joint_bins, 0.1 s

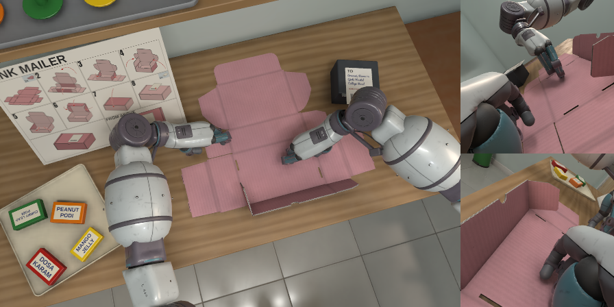R joints 94 29 -57 75 92 -79 -54, 824 -73 10, -1 0 -100, 1 100 0, 35, tips 23 20 140, 23 96 141, 9 54 93. L joints 102 23 -55 34 115 -87 -88, 926 170 28, -2 -35 -94, 4 94 -35, 35, tips 23 -20 140, 23 -96 141, 8 -54 93. Torso joints 383. Camera 619 225 1007, 26 -10 -96, -29 -96 2

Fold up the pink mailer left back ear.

128 128 128 128 128 128 128 79 128 128 128 128 128 128 128 128 128 128 127 128 127 128 128 127 75 128 128 128 128 128 128 128 128 128 128
